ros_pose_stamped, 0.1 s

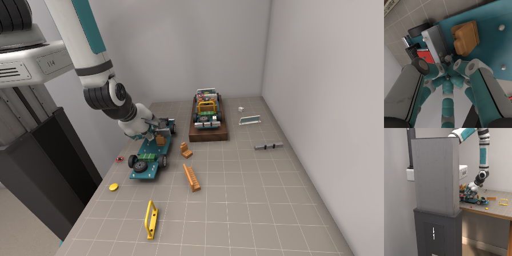R 375 -33 66, 8 57 -82, -97 -14 -19, 7, tips 0 -13 144, 12 -4 144, 7 9 144, -6 9 144, -11 -4 144. Base. Camera 571 -560 406, -6 84 -55, 99 0 -11
pose: {position: {x: 0.3751, y: -0.0332, z: 0.0659}, orientation: {x: -0.737, y: 0.604, z: 0.159, w: 0.258}}
gripper: {position: 0.0070}
thumb: {thumb_x: 0.0000, thumb_y: -0.0127, thumb_z: 0.1442}
index: {index_x: 0.0116, index_y: -0.0037, index_z: 0.1439}
middle: {middle_x: 0.0066, middle_y: 0.0089, middle_z: 0.1436}
ring: {ring_x: -0.0065, ring_y: 0.0087, ring_z: 0.1438}
little: {little_x: -0.0110, little_y: -0.0036, little_z: 0.1438}
base: {forward: 0.0000, left: 0.0000, turn_left: 0.000}

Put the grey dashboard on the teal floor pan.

pose: {position: {x: 0.3746, y: -0.0356, z: 0.0702}, orientation: {x: -0.737, y: 0.604, z: 0.159, w: 0.258}}
gripper: {position: 0.0054}
thumb: {thumb_x: 0.0000, thumb_y: -0.0121, thumb_z: 0.1438}
index: {index_x: 0.0111, index_y: -0.0032, index_z: 0.1435}
middle: {middle_x: 0.0059, middle_y: 0.0085, middle_z: 0.1431}
ring: {ring_x: -0.0055, ring_y: 0.0082, ring_z: 0.1433}
little: {little_x: -0.0103, little_y: -0.0031, little_z: 0.1433}
